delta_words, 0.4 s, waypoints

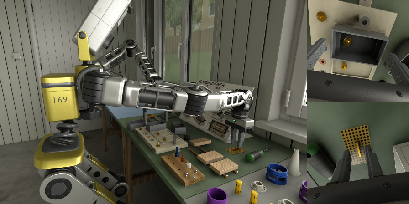R 365 361 719, -1 100 -1, -36 0 93, 26. L 12 326 923, 1 100 -1, 92 0 39, 110. Base. Camera 398, 0 23 97, 100 1 0

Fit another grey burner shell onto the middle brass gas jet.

R right 0 L left 26 up 20 away 17 cw 41 B500500500
